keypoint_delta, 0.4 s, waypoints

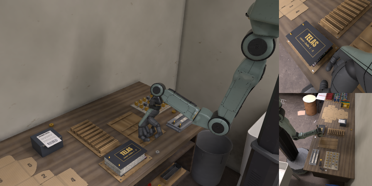R 98 830 1015, 38 71 -59, -78 59 21, 17, tips 22 31 128, 23 80 130, 8 52 89, -13 49 80. Base. Camera 899, 2 48 88, 100 -3 0

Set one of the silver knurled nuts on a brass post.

R499494473517528557517513533t500500500i500500500m500500501r500500501 B500500500
